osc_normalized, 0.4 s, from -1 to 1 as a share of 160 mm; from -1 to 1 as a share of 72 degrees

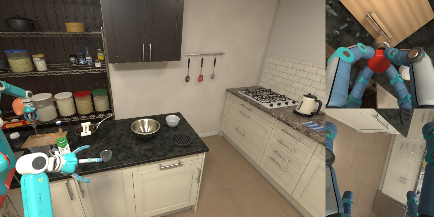R 461 -119 343, 69 38 -61, 70 -55 45, 126, tips 0 -73 123, 72 0 123, 0 72 123, -72 0 123. L 81 787 172, -3 -8 -100, -7 -99 8, 22, tips 0 17 123, 18 0 122, 0 -19 122, -18 0 122. Base. Camera 509 -753 886, 40 80 -44, 90 -44 1

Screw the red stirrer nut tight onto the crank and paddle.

[0.000, 0.000, 0.000, 0.000, 0.000, 0.000, -1.00, 0.000, 0.000, 0.000, 0.000, 0.000, 0.000, 0.000, 0.000, 0.000, 0.000, 0.000, 0.000, -0.003, -0.002, -0.019, 0.000, 0.000, 0.000, 0.89, 0.000, 0.000, 0.000, 0.000, 0.000, 0.000, 0.000, 0.000, 0.000, -0.001, -0.003, -0.006, 0.000, 0.000, 0.000]
